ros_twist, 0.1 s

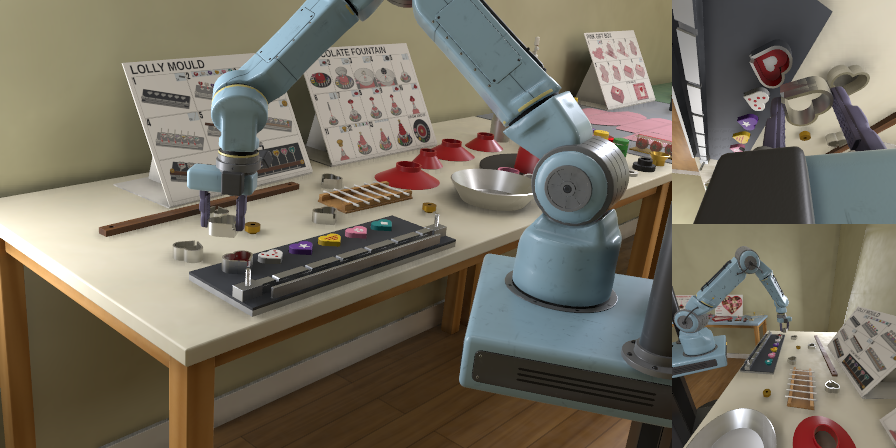R 574 40 866, 0 0 -100, 99 13 0, 46. Base. Camera 145 1149 1303, 22 -91 -34, -96 -26 7

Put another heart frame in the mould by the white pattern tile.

twist: {linear: {x: -0.164, y: -0.105, z: -0.065}, angular: {x: 0.09, y: -0.01, z: 0.20}}
gripper: {position: 0.038}
cmd_vel: {linear: {x: 0.000, y: 0.000}, angular: {z: 0.00}}
